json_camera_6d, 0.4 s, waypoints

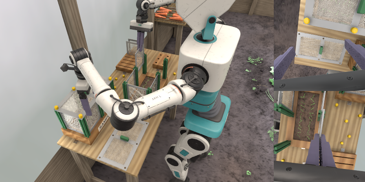R 18 -260 1287, -6 86 51, -92 -25 31, 3. L -211 52 984, 4 71 70, 7 -70 71, 128. Base. Camera 1025, -4 -71 -70
{"right": {"position": [0.018, -0.260, 1.287], "rotation": [-0.392, 0.451, -0.802, -0.918, -0.249, 0.308], "gripper": 0.003}, "left": {"position": [-0.211, 0.052, 0.984], "rotation": [-0.997, -0.022, 0.079, 0.072, -0.702, 0.709], "gripper": 0.128}, "base": [0.000, 0.000, 0.000]}

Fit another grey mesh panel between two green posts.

{"right": {"position": [0.021, -0.205, 1.341], "rotation": [-0.391, 0.448, -0.804, -0.918, -0.251, 0.307], "gripper": 0.000}, "left": {"position": [-0.211, 0.052, 0.984], "rotation": [-0.997, -0.022, 0.079, 0.072, -0.702, 0.709], "gripper": 0.128}, "base": [0.000, 0.000, 0.000]}
